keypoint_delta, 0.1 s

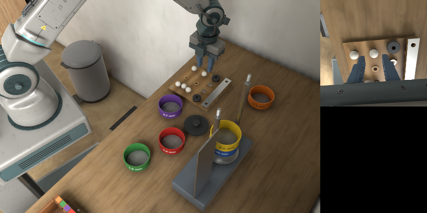R 117 761 761, 0 100 0, 77 0 -64, 32. Base. Camera 822, -4 79 61, 100 5 0

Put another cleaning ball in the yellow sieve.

R501503499500500501500500501 B500500500
